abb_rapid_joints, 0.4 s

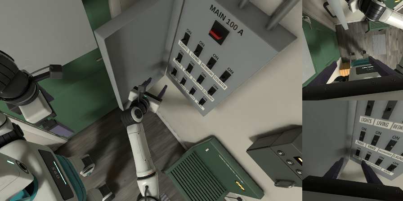R joints 100 11 -83 79 -128 59 53, 682 78 1207, 79 37 -48, 42 -91 0, 72. L joints 165 19 -112 75 -24 115 -123, 285 107 1388, 0 0 -100, 0 -100 0, 128. Torso joints 392. Camera 396 -178 1906, 28 27 -92, 79 -61 6
T_ROB_R: MoveAbsJ [100.2,11.5,-82.7,79.0,-127.6,58.5,53.3], vmax, fine, tool0;
T_ROB_R: g_MoveTo 71.7;
T_ROB_L: MoveAbsJ [164.6,19.1,-111.7,74.9,-23.7,115.2,-122.6], vmax, fine, tool0;
T_ROB_L: g_MoveTo 128.0;
Set_torso [391.6];

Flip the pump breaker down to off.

T_ROB_R: MoveAbsJ [95.3,3.4,-87.1,59.3,-137.7,41.9,55.2], vmax, fine, tool0;
T_ROB_R: g_MoveTo 8.0;
T_ROB_L: MoveAbsJ [164.6,19.0,-111.6,74.5,-23.7,115.5,-122.6], vmax, fine, tool0;
Set_torso [390.1];
